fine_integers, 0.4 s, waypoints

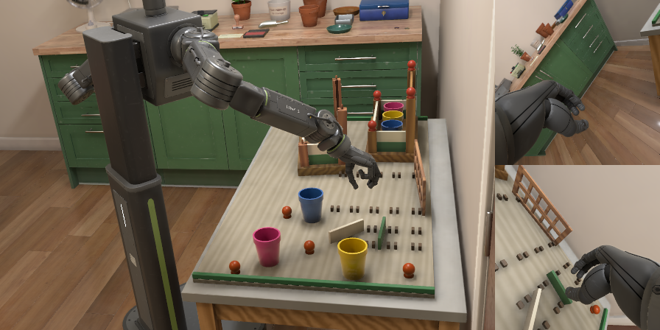R 285 -600 162, 1 -8 -100, 86 -51 4, 23, tips 12 21 104, 20 57 106, 5 57 105, -8 34 55, -18 33 50. L 240 494 179, -1 3 -100, -90 -43 -1, 16, tips 12 -25 105, 20 -53 106, 5 -54 105, -8 -34 56, -18 -33 50. Base. Camera -661 -1671 910, 45 79 -43, 84 -54 -10
28542,-60017,16151,26665,15252,-486,2327,1234,2142,10424,1956,5709,10573,511,5750,10549,-796,3427,5510,-1772,3276,5014,23953,49422,17892,-26389,16659,328,1554,1225,-2532,10450,1968,-5331,10564,503,-5362,10521,-826,-3356,5584,-1807,-3287,5048,0,0,0

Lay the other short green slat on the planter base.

31221,-64649,7054,29263,10573,-1328,2340,1245,2120,10427,1954,5715,10571,509,5755,10546,-797,3427,5517,-1761,3276,5020,23999,49419,17880,-26394,16658,348,1546,1217,-2543,10450,1969,-5325,10565,433,-5366,10521,-810,-3362,5543,-1758,-3266,5010,-1,-7,-4
